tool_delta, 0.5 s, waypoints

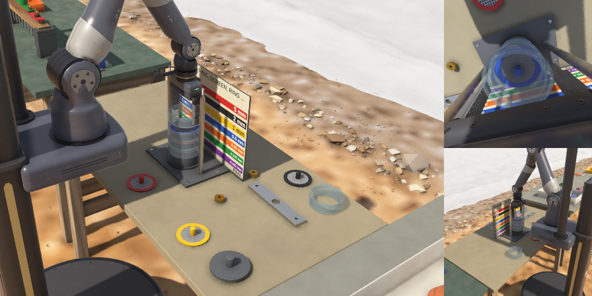R -75 790 1455, 1 100 1, -59 0 81, 104. Base. Camera 975, 3 53 85, 100 -5 0

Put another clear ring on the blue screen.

R501500517500500500488 B500500500
